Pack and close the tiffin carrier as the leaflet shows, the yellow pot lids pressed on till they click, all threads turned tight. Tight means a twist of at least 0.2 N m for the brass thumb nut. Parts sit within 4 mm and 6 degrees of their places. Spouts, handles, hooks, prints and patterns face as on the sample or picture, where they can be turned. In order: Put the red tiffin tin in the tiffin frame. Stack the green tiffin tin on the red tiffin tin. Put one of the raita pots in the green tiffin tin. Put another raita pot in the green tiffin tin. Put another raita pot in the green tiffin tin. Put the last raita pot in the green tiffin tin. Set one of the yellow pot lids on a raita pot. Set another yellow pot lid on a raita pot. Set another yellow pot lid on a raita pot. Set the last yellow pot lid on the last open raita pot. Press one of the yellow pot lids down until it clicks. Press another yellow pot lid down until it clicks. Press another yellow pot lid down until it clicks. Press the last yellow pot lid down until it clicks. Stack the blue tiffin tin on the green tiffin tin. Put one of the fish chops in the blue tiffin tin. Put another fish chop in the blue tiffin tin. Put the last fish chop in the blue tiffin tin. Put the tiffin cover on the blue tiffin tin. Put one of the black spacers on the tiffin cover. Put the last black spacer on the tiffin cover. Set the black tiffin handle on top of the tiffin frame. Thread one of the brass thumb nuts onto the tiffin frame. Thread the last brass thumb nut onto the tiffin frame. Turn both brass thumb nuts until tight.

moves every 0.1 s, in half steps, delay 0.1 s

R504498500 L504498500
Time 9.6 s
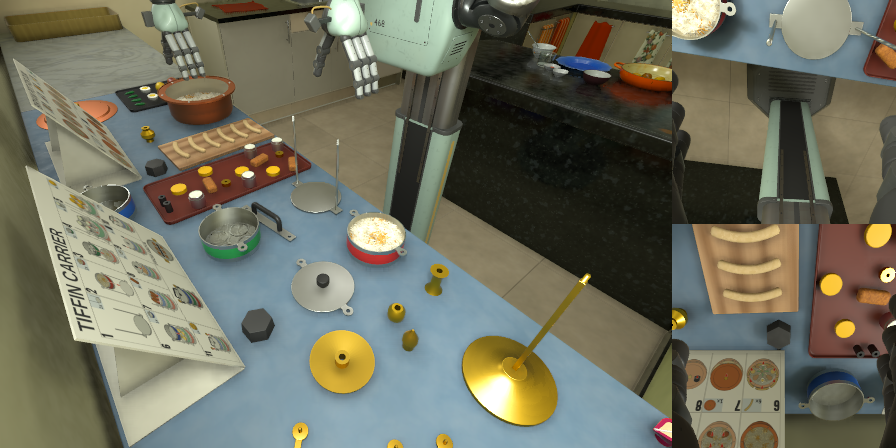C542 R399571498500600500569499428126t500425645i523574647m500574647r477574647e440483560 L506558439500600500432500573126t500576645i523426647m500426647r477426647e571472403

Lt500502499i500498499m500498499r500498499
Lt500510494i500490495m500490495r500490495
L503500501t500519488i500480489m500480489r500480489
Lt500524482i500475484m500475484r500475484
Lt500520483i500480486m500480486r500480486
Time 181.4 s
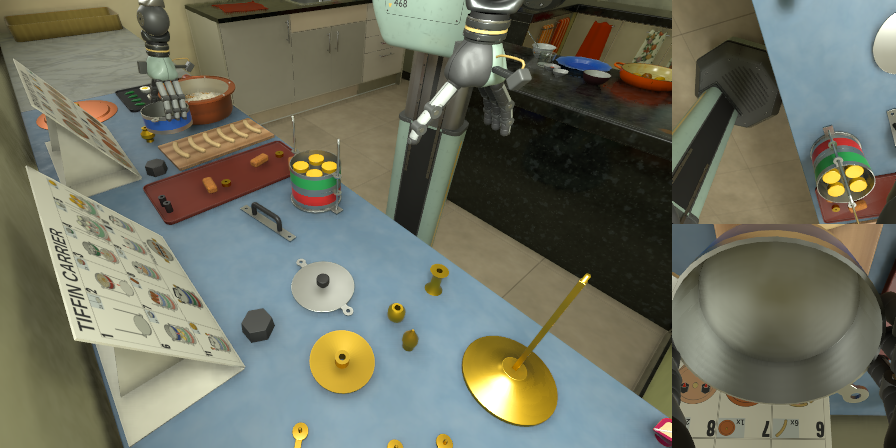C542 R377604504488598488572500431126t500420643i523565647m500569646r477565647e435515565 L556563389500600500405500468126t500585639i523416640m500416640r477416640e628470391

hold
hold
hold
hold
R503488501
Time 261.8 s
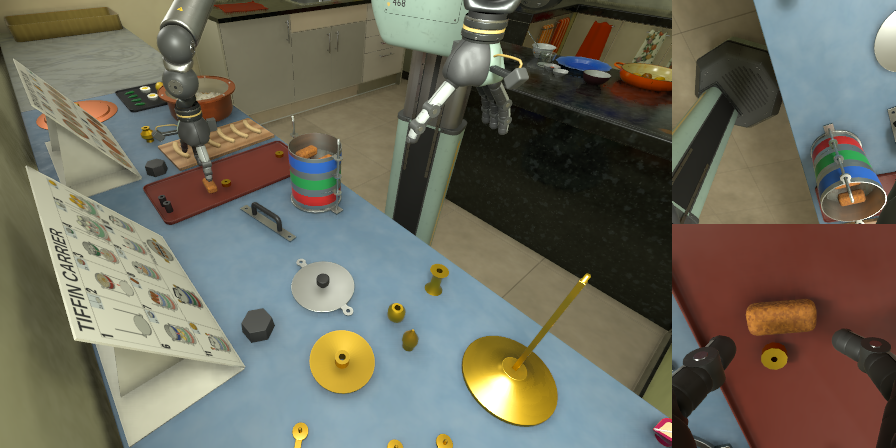C542 R415625454499600501447499585064t500458645i523602629m500540646r477602629e433514515 L555563390500600500406500467126t500586639i523416640m500416640r477416640e627470393

R505536502499500498500m500503500
R505542502
R504534503
R502522504498502501500
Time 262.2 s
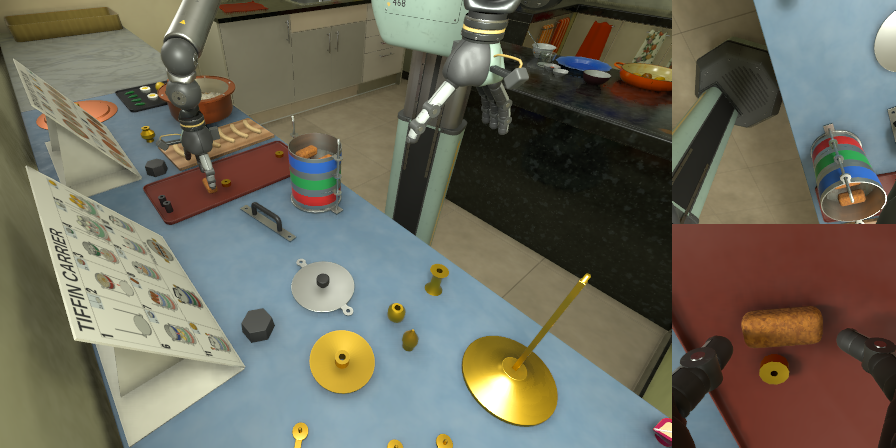C542 R415632454500600500447500585070t500456645i523602629m500543646r477602629e433518513 L555563390500600500406500467126t500586639i523416640m500416640r477416640e627470393

R501508502
hold
hold
hold
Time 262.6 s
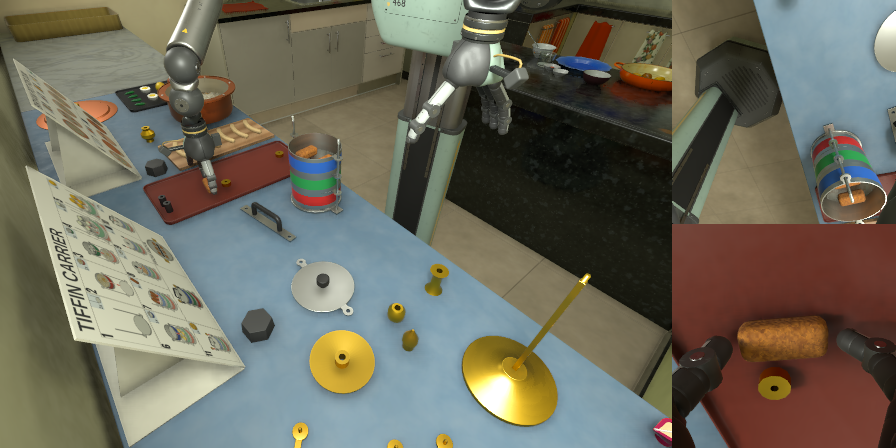C542 R415635454500600500448500585070t500455645i523602629m500543646r477602629e434520513 L555563390500600500406500467126t500586639i523416640m500416640r477416640e627470393

Rt500501500m500498500
Rt500505500m500495500
Rt500508500m500491500
Rt500511500m500489500
Rt500502500m500496500
Rt500501500i500496503m500497500r500498502
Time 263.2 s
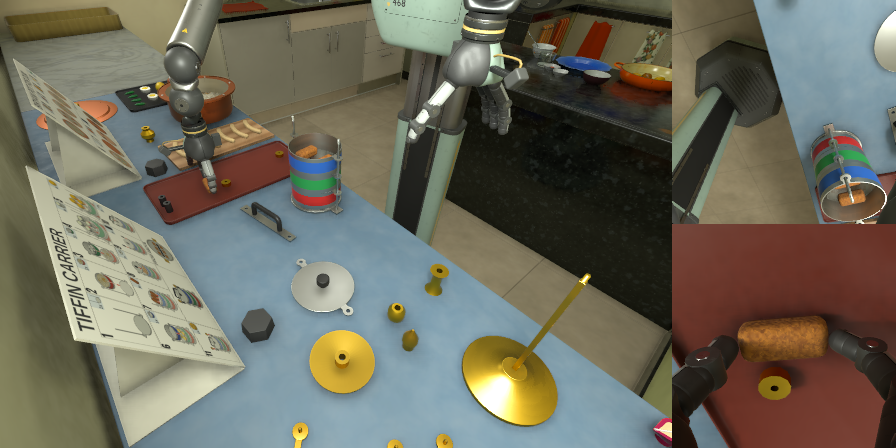C542 R415635454500600500448500585059t500461645i523602629m500537647r477602629e434520513 L555563390500600500406500467126t500586639i523416640m500416640r477416640e627470393

Ri500495504r500497503
R501490502t500503499i500495504m500495499r500496503
R503480501i500496503
R505464502i500496503r500498501
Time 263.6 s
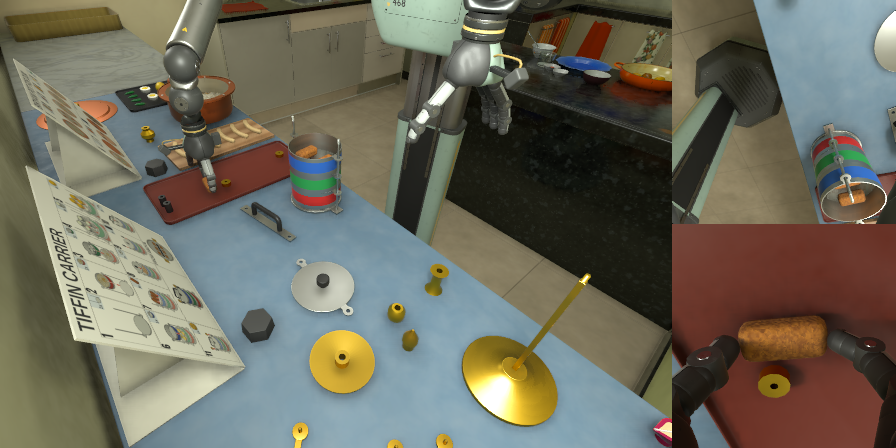C542 R415634454500600500448500585058t500461645i523597633m500536647r477598633e433519514 L555563390500600500406500467126t500585639i523416640m500416640r477416640e627470393

R509446500500504500500r500496503
R518428500500514500500
R530416497500526500500
R544418497500532500500
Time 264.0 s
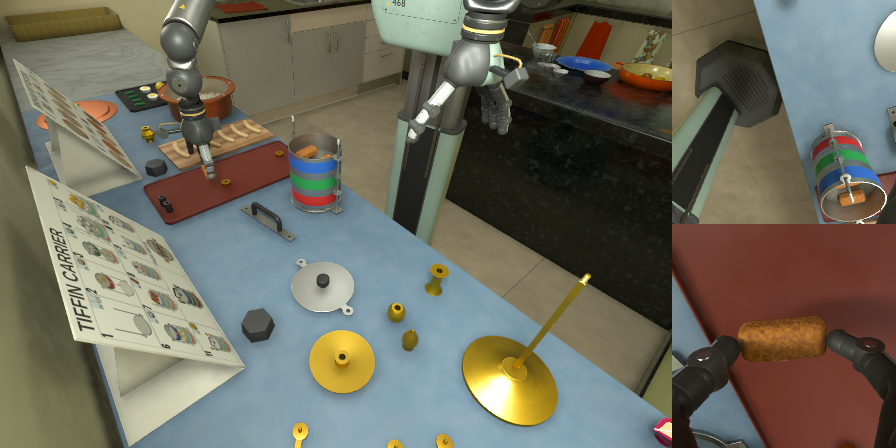C542 R418622454499600500454500589057t500461645i523595635m500536646r477595635e432513517 L555563390500600500406500467126t500586639i523416640m500416640r477416640e627470393

R550424496500534500500e501462506
R556432495502534499500e503466501
R561436495501536497500
R564440493499536498500
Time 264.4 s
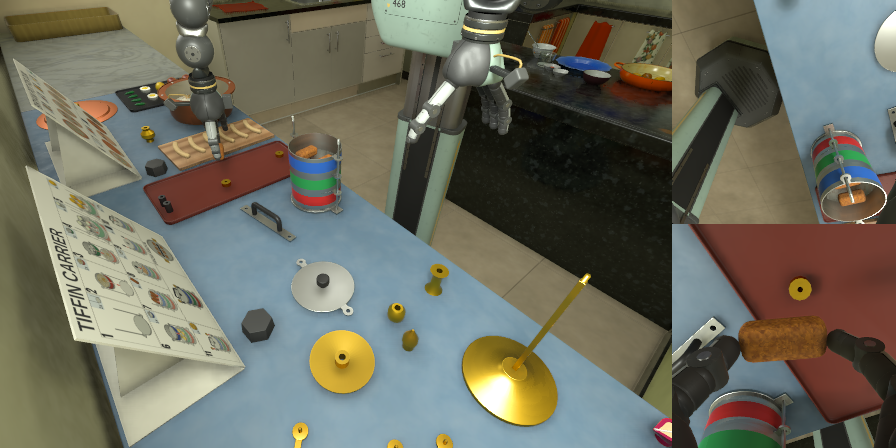C542 R429606453499600500479500598057t500461645i523594635m500536646r477594636e432505521 L556563390500600500406500467126t500585639i523416640m500416640r477416640e628470394

R566442492500536500500e507464487
R570448495502536499500e510454481
R573450493502536499500e513454477
R578454493500536500500e515460476
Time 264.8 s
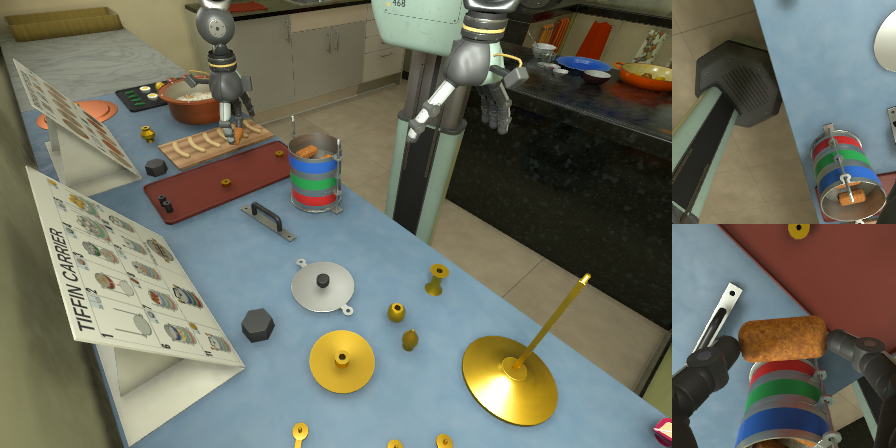C542 R444594451499600500506500600057t500461645i523594635m500536646r477594636e433498520 L555563390500600500406500467126t500586639i523416640m500416640r477416640e627470394

R578456493500536500500e517458473
R579460494501534497500e518464470
R580464494501536497500e517474468
R582470493499536498500e521472464
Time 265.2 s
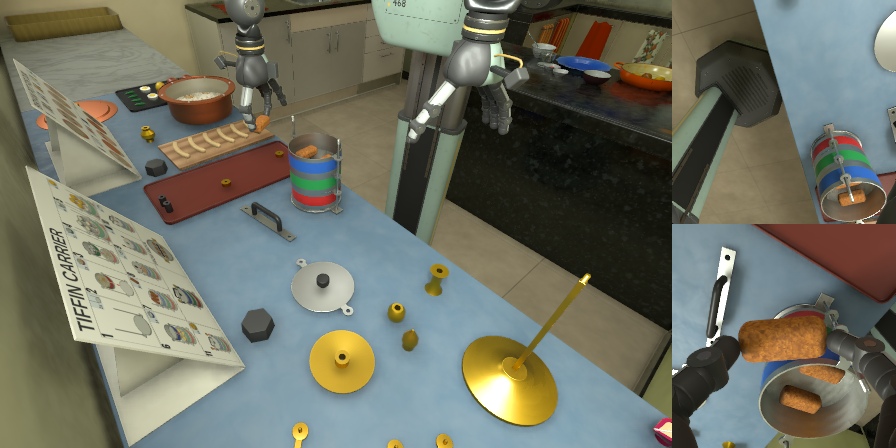C542 R461585450499600500533500595057t500461645i523594635m500536646r477594636e436489515 L556563390500600500406500467126t500586639i523416640m500416640r477416640e627470394

R585476493500536500500e526466459
R587486492500536500500e527478452
R585498493500534500500e523496449
R576514494499532498500e520512448
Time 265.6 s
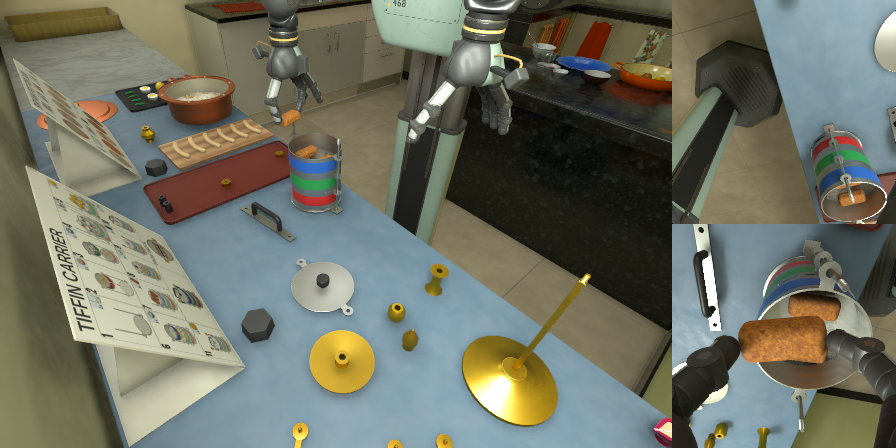C542 R479581448499600500557500582057t500461645i523594635m500536646r477594636e441483507 L556563390500600500406500467126t500586639i523416640m500416640r477416640e627470394

R562528494501526497500e514520454
R542540498501518497500e512528459
R525546500500512500500
R513538502
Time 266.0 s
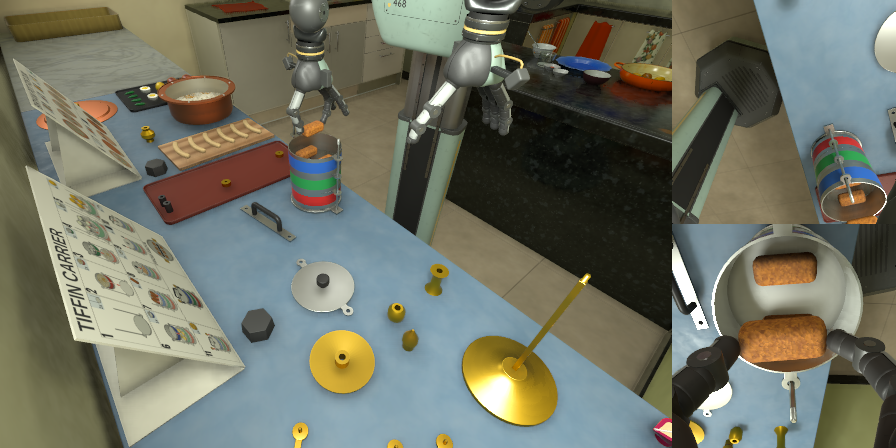C542 R491588446500600501570500571057t500461645i523594635m500536646r477594636e445486497 L556563390500600500406500467126t500585639i523416640m500416640r477416640e627470394

R505524504
R502510504
hold
hold
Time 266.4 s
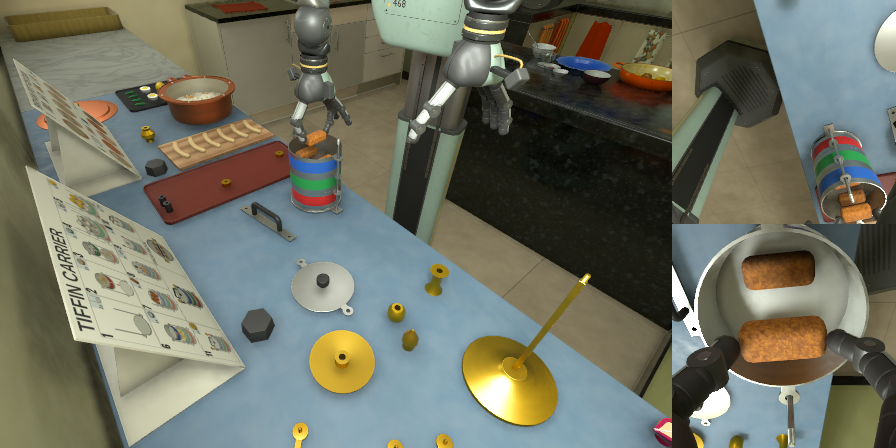C542 R492593446500600501571500570057t500461645i523594635m500536646r477594636e446490494 L556563390500600500406500467126t500586639i523416640m500416640r477416640e627470394

R499510503
R497522504500502500500
R497528504
R497530504
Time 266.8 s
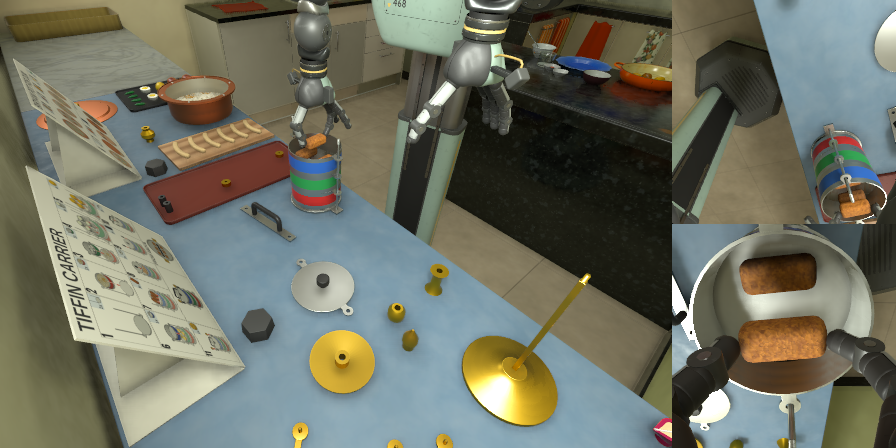C542 R492596446500600501572500569057t500461645i523594635m500536646r477594636e445492493 L556563390500600500406500467126t500586639i523416640m500416640r477416640e627470394

R499528503
R500524504
R502522504
R501522502
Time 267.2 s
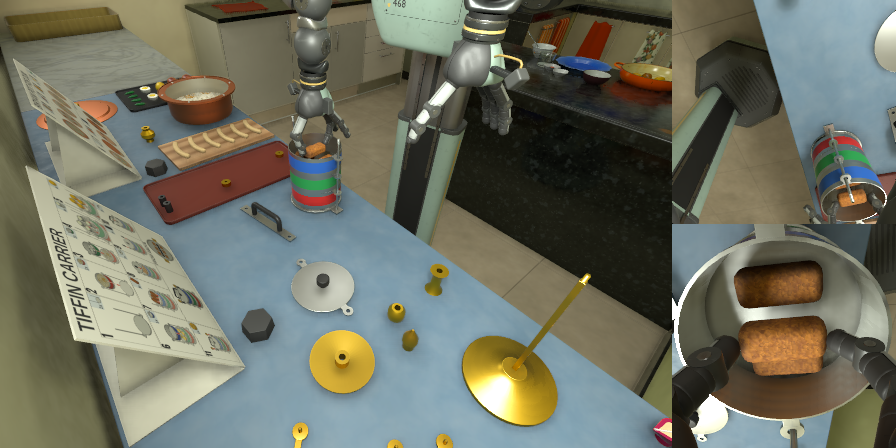C542 R491602446500600501572500569057t500461645i523594635m500536646r477594636e445496492 L556563390500600500406500467126t500585639i523416640m500416640r477416640e627470394

R501520502
R499514503
R499506503
hold
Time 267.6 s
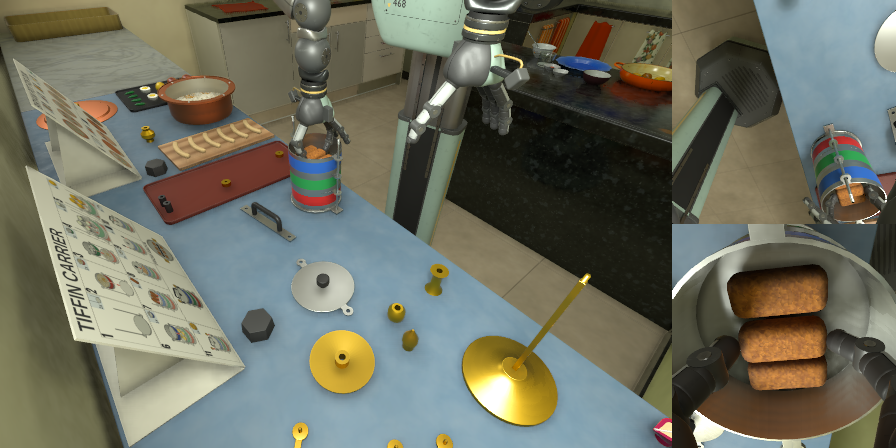C542 R492606446500600501572500569057t500461645i523594635m500536646r477594636e445499490 L556563390500600500406500467126t500585639i523416640m500416640r477416640e627470394

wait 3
R500500504
hold
hold
R499498503
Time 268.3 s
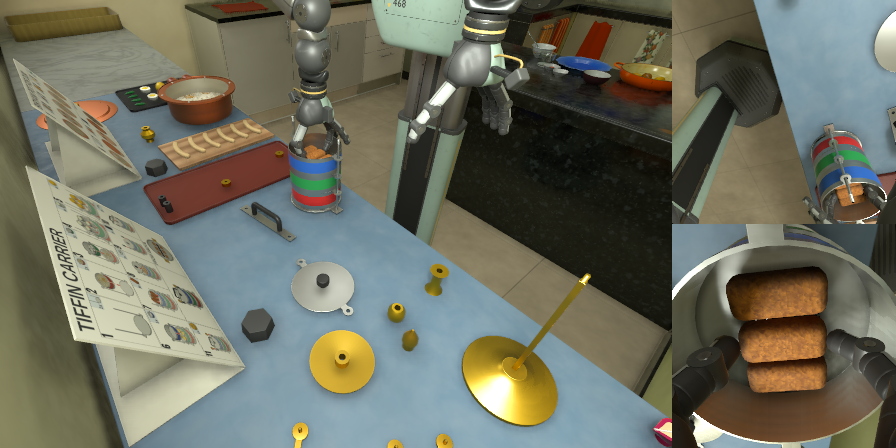C542 R492607447500600501572500569057t500461645i523594635m500536646r477594636e445499491 L556563390500600500406500467126t500585639i523416640m500416640r477416640e627470394

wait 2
R497498504
R497498506
R496500509
R494500510
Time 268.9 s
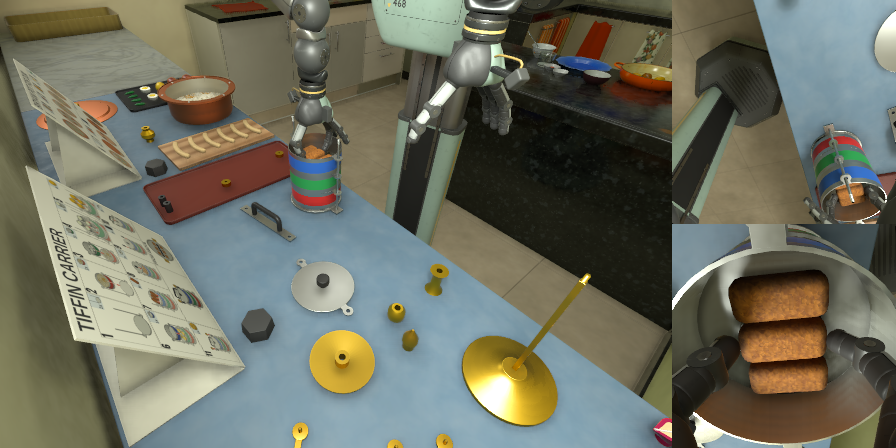C542 R491606447500600501572500569057t500461645i523594635m500536646r477594636e445499491 L556563390500600500406500467126t500586639i523416640m500416640r477416640e627470394

hold
hold
R504498498e505494493
R508498494
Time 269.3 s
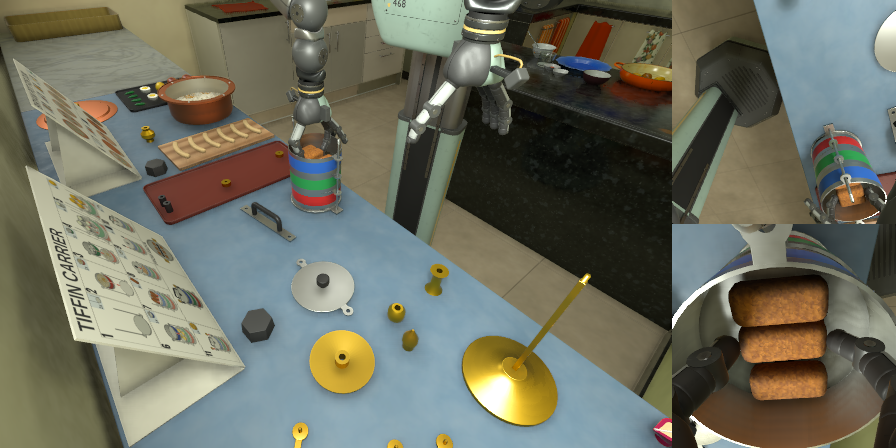C542 R490607448500600501572500569057t500461645i523594635m500536646r477594636e444500492 L556563390500600500406500467126t500585639i523416640m500416640r477416640e627470394

R511498492
R513498491
R510498493
R507498496
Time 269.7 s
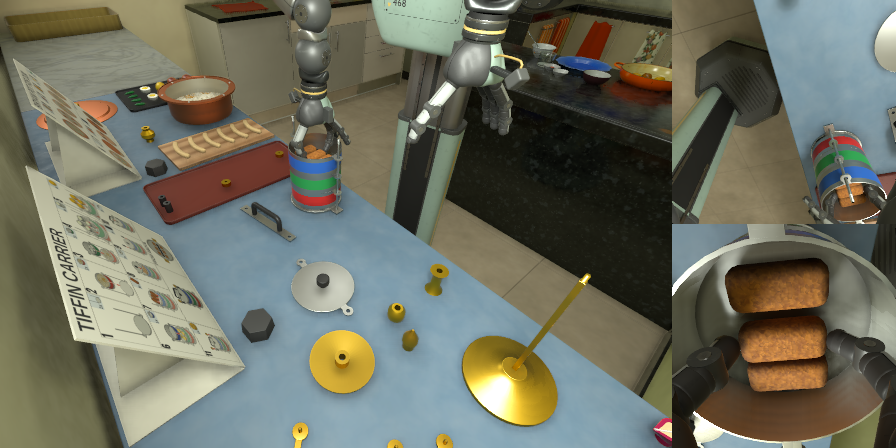C542 R492607446500600501572500569057t500461645i523594635m500536646r477594636e446499490 L556563390500600500406500467126t500585639i523416640m500416640r477416640e627470393

R504498500
hold
R498500505
R493500508
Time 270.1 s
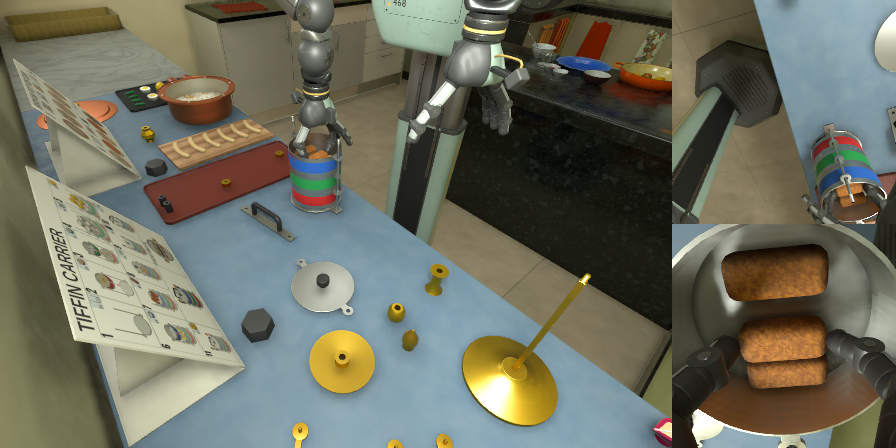C542 R493606445500600501572500569057t500461645i523594635m500536646r477594636e446499488 L556563390500600500406500467126t500585639i523416640m500416640r477416640e627470393

R492500511
R494502510
hold
hold
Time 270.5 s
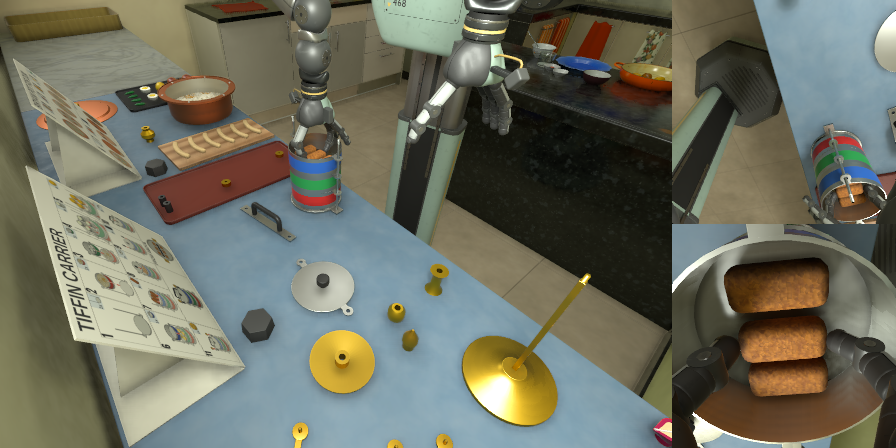C542 R492607446500600501572500569057t500461645i523594635m500536646r477594636e445499490 L556563390500600500406500467126t500586639i523416640m500416640r477416640e627470393

R501498502
hold
Rt500502500m500497500
Rt500501500m500499500
Rt500499500m500501500
hold
Rt500499500m500501500
Rt500498500m500501500
Rt500497500m500502500
hold
Rt500499500i500501499m500502500r500501499
Ri500505497m500502500r500505496
Ri500506495r500506495
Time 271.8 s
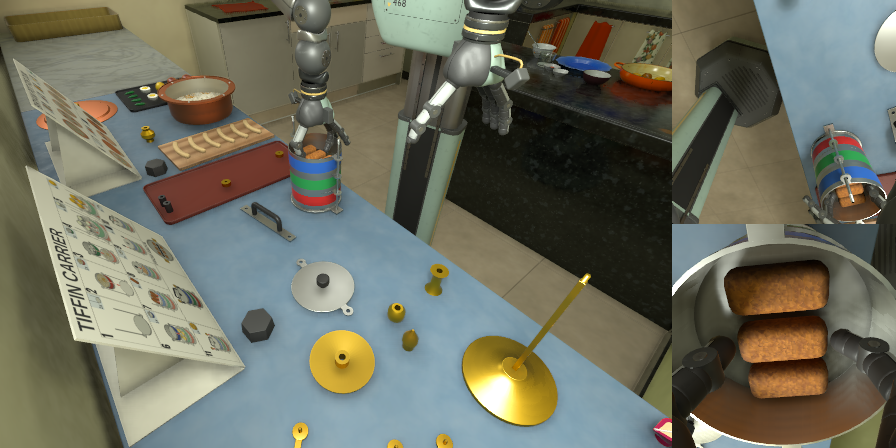C542 R492607446500600501572500569064t500458645i523595635m500539646r477594636e445499490 L556563390500600500406500467126t500586639i523416640m500416640r477416640e627470393

Ri500506496r500506495
Rr500505496
Ri500504496
R501490502
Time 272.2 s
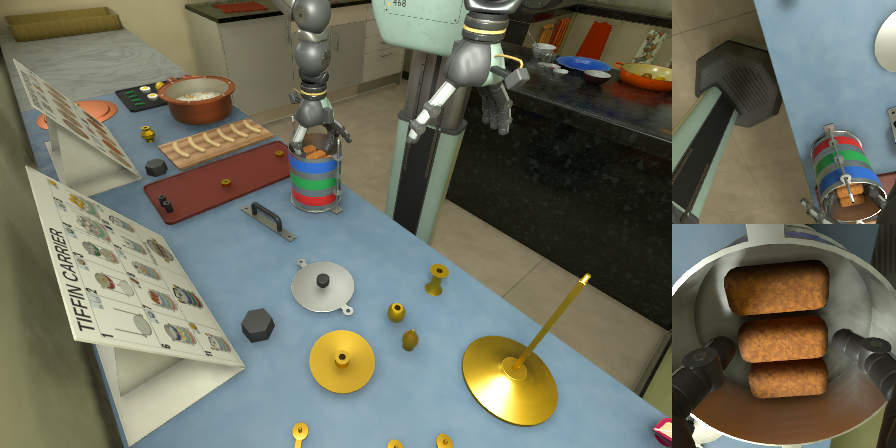C542 R492607446500600501572500569064t500458645i523599632m500540646r477601630e445499490 L556563390500600500406500467126t500586639i523416640m500416640r477416640e627470393

R499478503
R499460503
R496442502
R488422499
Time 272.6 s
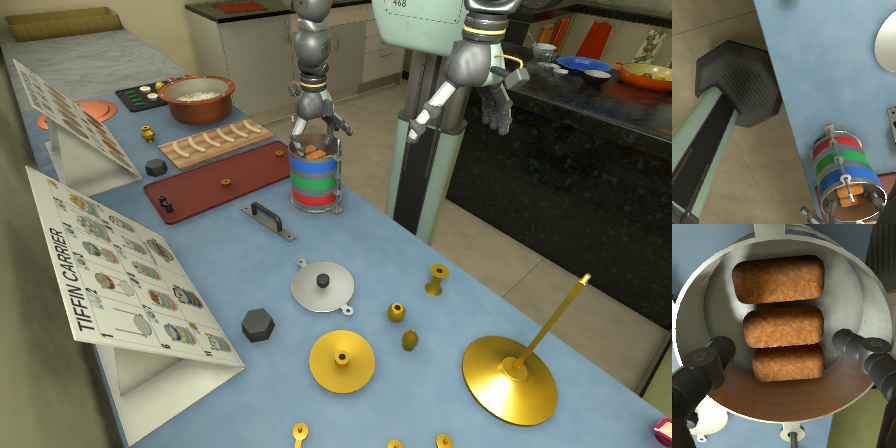C542 R491601446500600501572500570064t500458645i523599632m500540646r477603629e445496491 L556563390500600500406500467126t500586639i523416640m500416640r477416640e627470393

R481410499e497444533
R470420495e497452533
R465442494500500500500e495466530
R465476494
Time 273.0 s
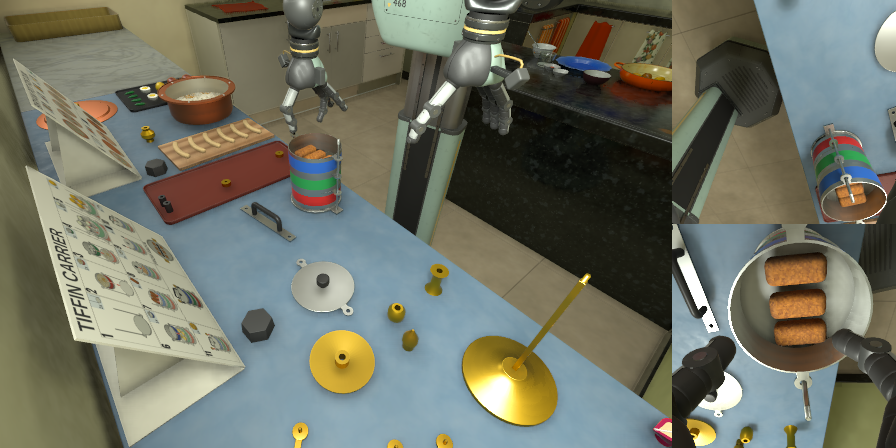C542 R486584445500600500572500569065t500458645i523599632m500540646r477603629e444486498 L556563390500600500406500467126t500585639i523416640m500416640r477416640e627470394

R466506495
R473534496
R484550500
R494542501
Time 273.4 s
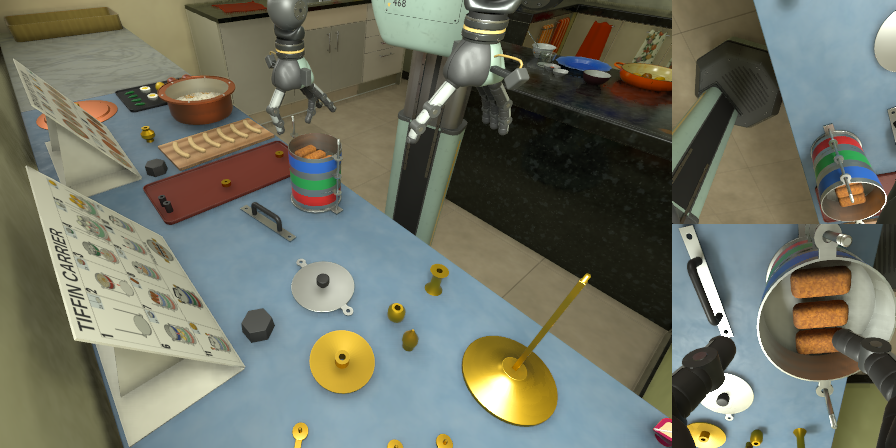C542 R480587444500600501572499569065t500458645i523599633m500540646r477603629e443486501 L556563390500600500406500467126t500585639i523416640m500416640r477416640e627470393

R499526503
R502512504
hold
hold
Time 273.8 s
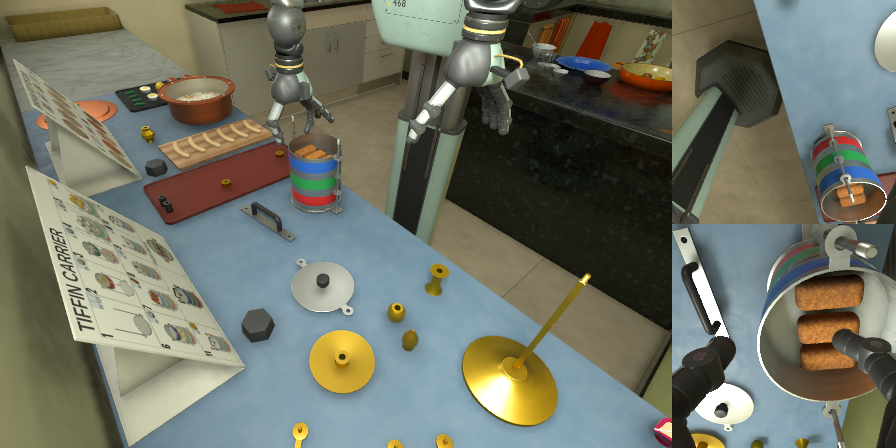C542 R479592444500600501572500569065t500458645i523599633m500540646r477603629e442490499 L556563390500600500406500467126t500586639i523416640m500416640r477416640e627470394

hold
B499500501
B498497510
B497491527
B495486545
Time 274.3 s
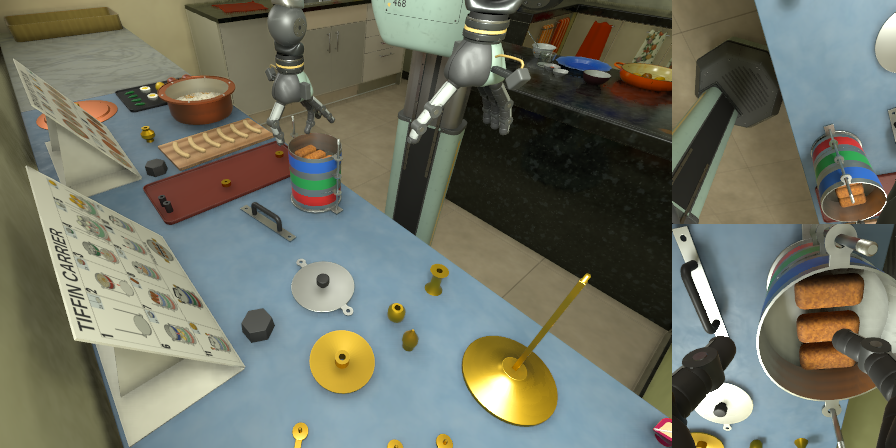C542 R480592443500600501571500570065t500458645i523599633m500540646r477603629e442490498 L557563390500600500406500466126t500586639i523416640m500416640r477416640e629470395

B493482556
B493481559
B494482556
B495486545
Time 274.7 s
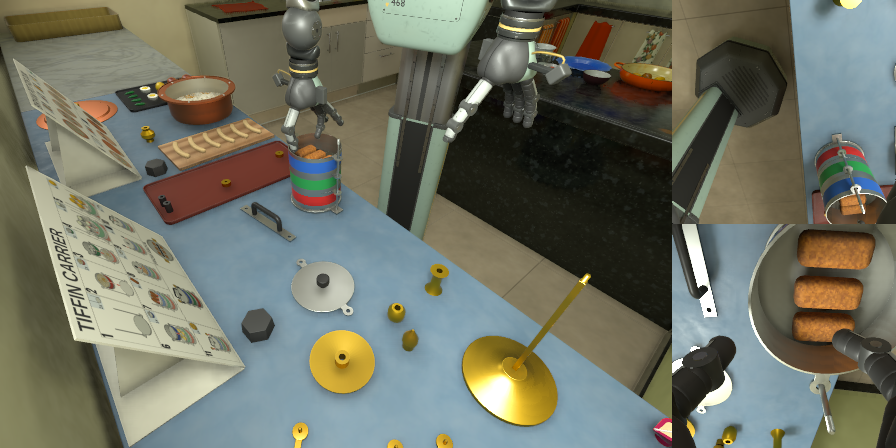C542 R489592436500600500559500580065t500458645i523599633m500540646r477603629e442490484 L573563396500600500412500452126t500585639i523416640m500416640r477416640e643470411

B497491529
hold
hold
hold
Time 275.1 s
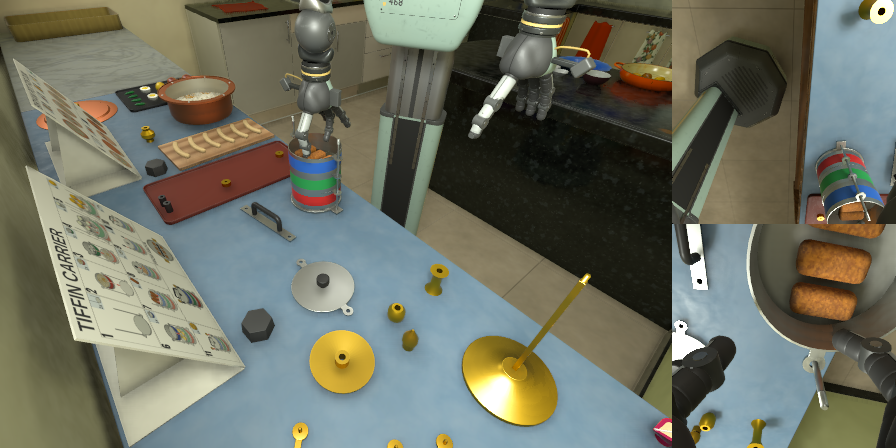C542 R494592432500600500552500586065t500458645i523599633m500540646r477603629e443490476 L581563400500600500417500444126t500585639i523416640m500416640r477416640e650470421

hold
hold
hold
hold
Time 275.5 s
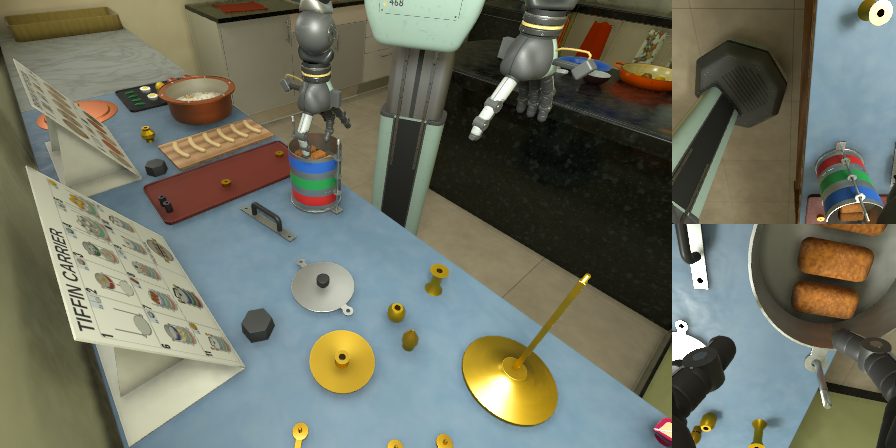C542 R494592431500600500552500586065t500458645i523599633m500540646r477603629e443490476 L581563399500600500417500444126t500586639i523416640m500416640r477416640e650470421

hold
hold
hold
R500484500500498500500
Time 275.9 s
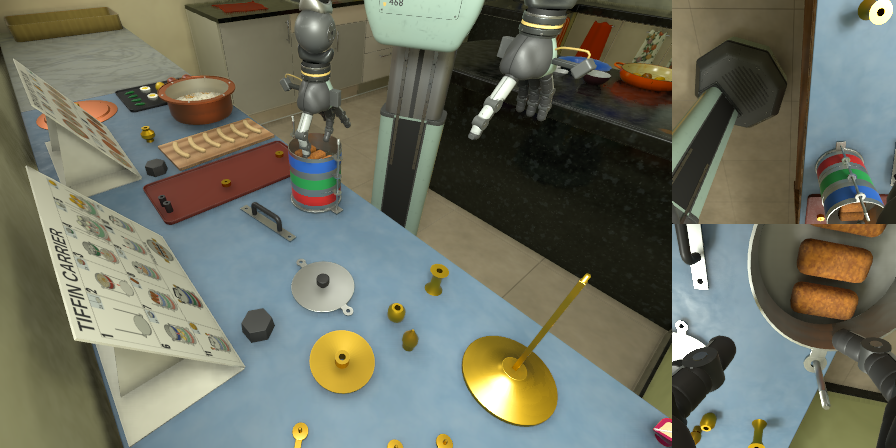C542 R494592431500600500552500586065t500458645i523599633m500540646r477603629e443490476 L581563399500600500417500444126t500585639i523416640m500416640r477416640e650470421

R502470495498494501500
R502466478496486500500
R501468463496476500500
R502476453496468502500
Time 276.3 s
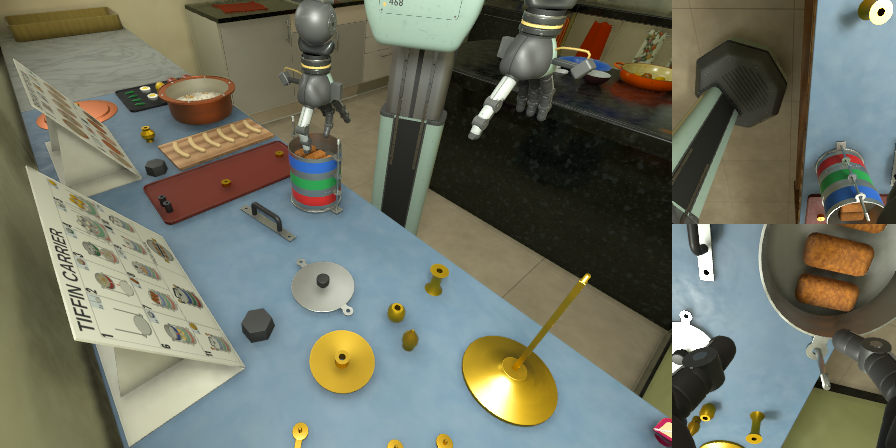C542 R494587429500600499547501588065t500458645i523599633m500540646r477603629e444488476 L581563399500600500417500444126t500585639i523416640m500416640r477416640e650470421

R504488452495464503500
R502496453492464502500
R502498453492464502500
R503502455493464504500
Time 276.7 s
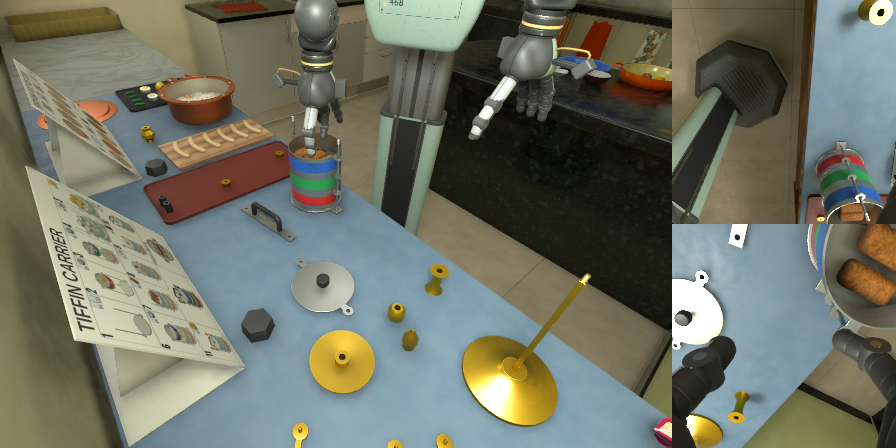C542 R495584418499600495523505597065t500458645i523599633m500540646r477603629e449485473 L581563399500600500417500444126t500586639i523416640m500416640r477416640e650470421

R502506456493464504500
R502508453493464504500e527498479
R502510453493464504500
R503512455494464506500
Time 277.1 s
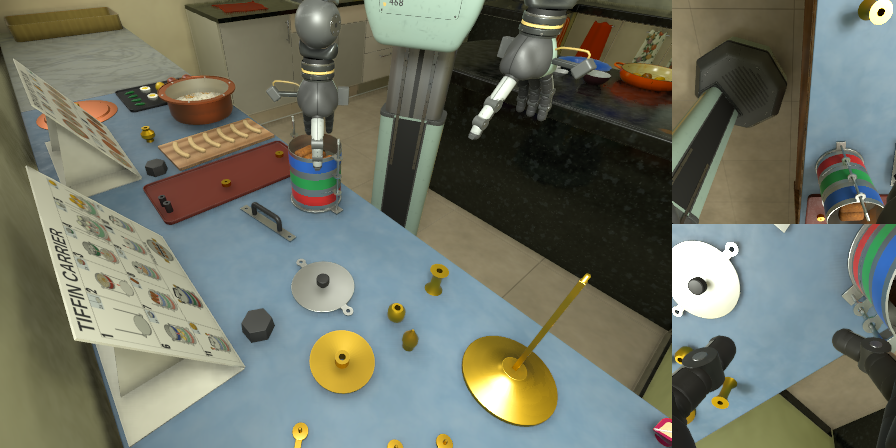C542 R495586407499600490495510599065t500458645i523599633m500540646r477603629e454485468 L581563399500600500417500444126t500586639i523416640m500416640r477416640e650470421

R503514458494466506500
R503516458494466506500
R502518456494464506500
R501518459492464506500
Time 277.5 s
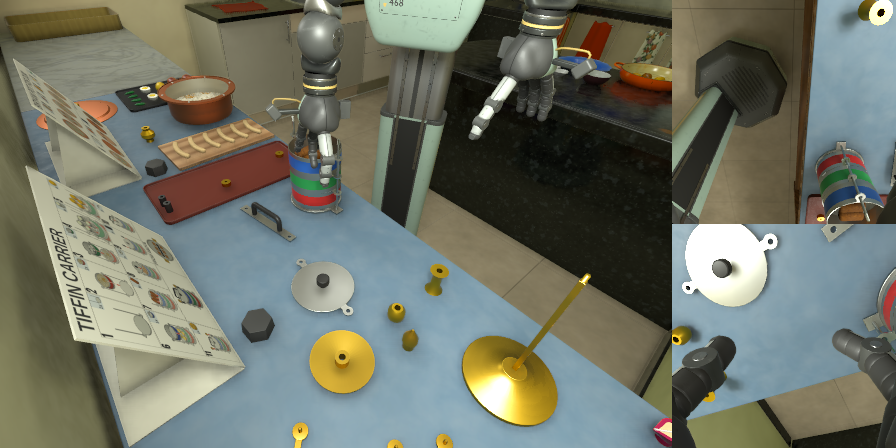C542 R496589397498599486468513594065t500458645i523599633m500540646r477603629e460486464 L581563399500600500417500444126t500585639i523416640m500416640r477416640e650470421

R501520459492464506500
R502522461493466508500
R502524461493466508500
R502526461493464508500
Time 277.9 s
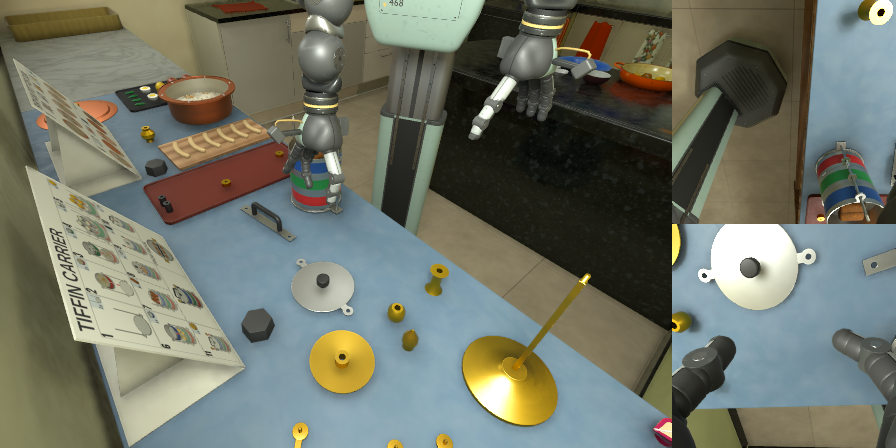C542 R496594387497598481443514581065t500458645i523599633m500540646r477603629e465489459 L581563399500600500417500444126t500585639i523416640m500416640r477416640e650470421

R503526462493464508500e521532480
R502528465493466508500e519536481
R501530468494466510500e524534481
R502532470494466510500e522540482
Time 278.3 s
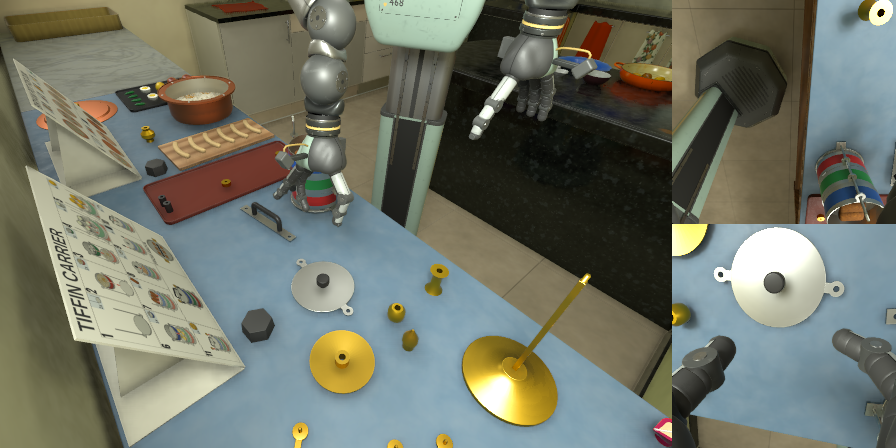C542 R497600377497597476423513562065t500458645i523599633m500540646r477603629e470495455 L581563399500600500417500444126t500586639i523416640m500416640r477416640e650470421

R500534470494466510500e518544483
R501536472494466510500e521542484
R500538475494466510500e517542489
R500542479495466512500e515548490
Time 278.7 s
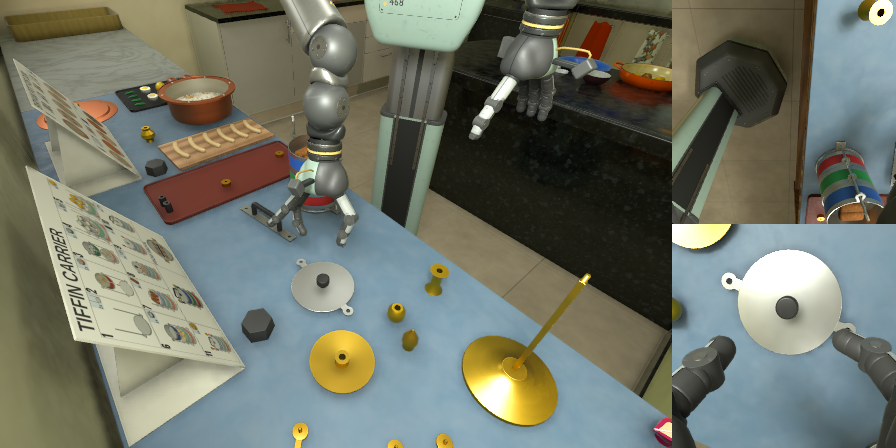C542 R498608370497596472408508539065t500458645i523599633m500540646r477603629e474502452 L581563399500600500417500444126t500585639i523416640m500416640r477416640e650470421

R500542482495468512500e513552491
R500546487494474510500e513550491
R500550491495482507500e517548493
R500538496497490504500e514540497
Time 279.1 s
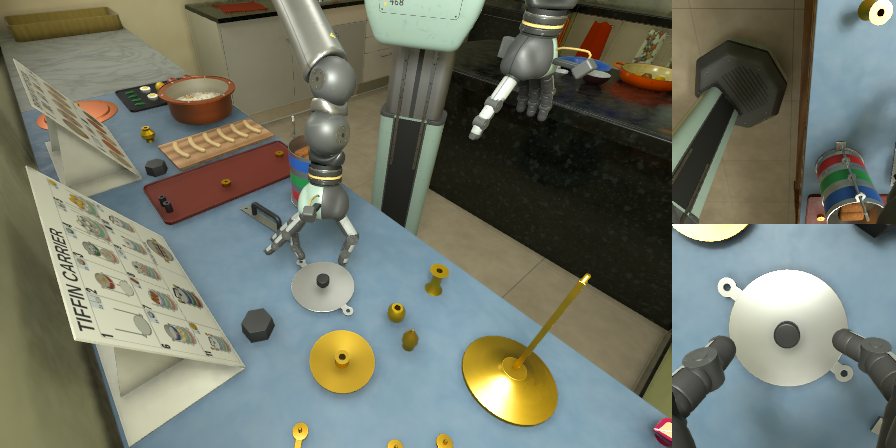C542 R498618365496594467401501516065t500458645i523599633m500540646r477603629e477512450 L581563399500600500417500444126t500585639i523416640m500416640r477416640e650470421

R498524501e510530497
R499508503e503522501
Re501514502
hold
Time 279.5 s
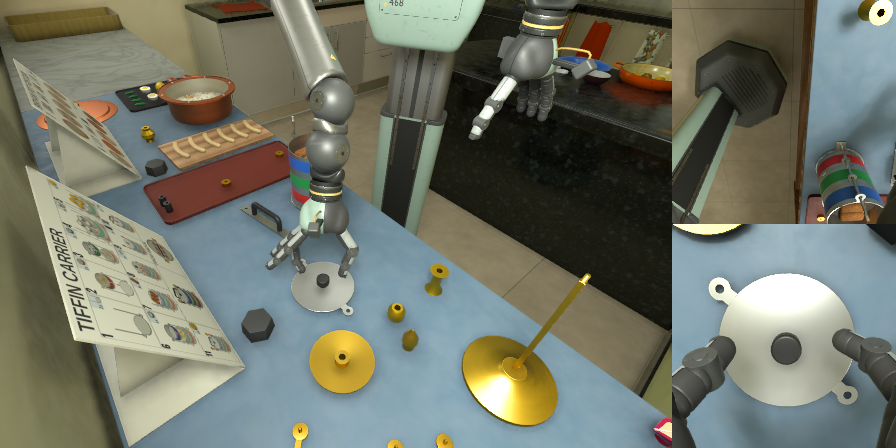C542 R498624364496594466401500512065t500458645i523599633m500540646r477603629e478518450 L581563399500600500417500444126t500585639i523416640m500416640r477416640e650470421

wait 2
R499498503
R498500505t500504500m500496500
R500504509t500507500m500493500
R500512513t500510500m500490500
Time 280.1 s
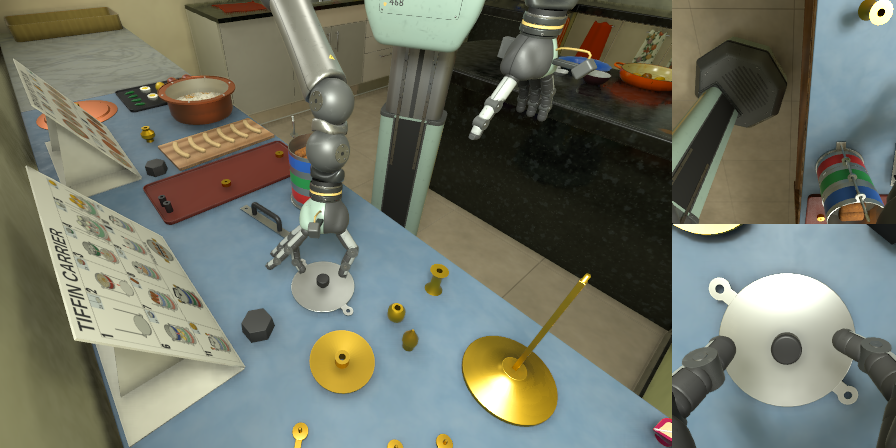C542 R498625364496594466401500512064t500458645i523599633m500540646r477603629e478519450 L581563399500600500417500444126t500586639i523416640m500416640r477416640e650470421

R500520518t500502500i500504497m500498500
R499528519t500506500i500502498m500491499r500497502
R500532516t500501500i500503497m500498500r500500499
R501530511497500499500t500505500i500502498m500496500r500501499
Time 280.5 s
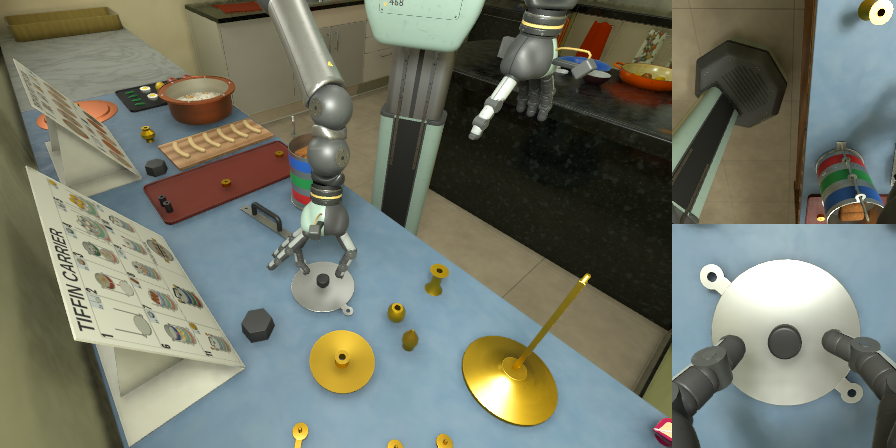C542 R498629367496594466401500512051t500464645i523601631m500533646r477602630e476521451 L581563399500600500417500444126t500585639i523416640m500416640r477416640e650470421

R500524504t500503500m500497500r500502499e502530504
R497518504500500500500t500508499i500497502m500489498r500499501e505526504
R497510504t500502500i500501499m500499500r500500501e507520501
R500504504t500504499i500501500m500496499r500499501
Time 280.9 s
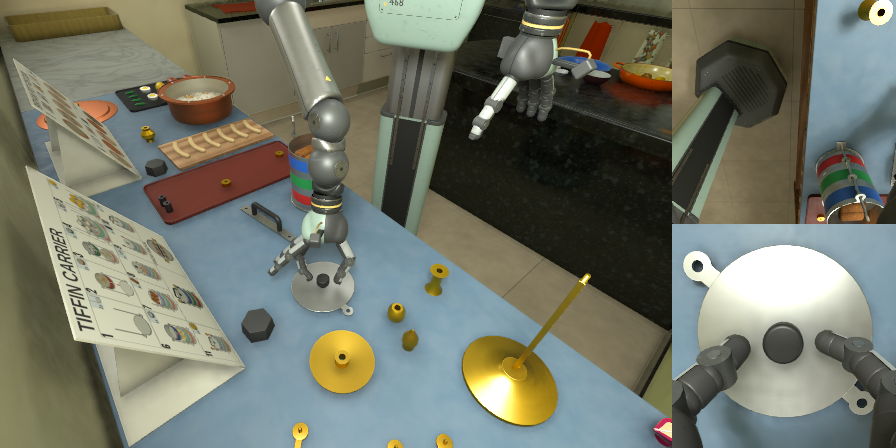C542 R498635368496594466401500512040t500469645i523602630m500527646r477603629e476526451 L581563399500600500417500444126t500585639i523416640m500416640r477416640e650470421

Rt500499500m500505501r500501499
hold
hold
Ri500501499
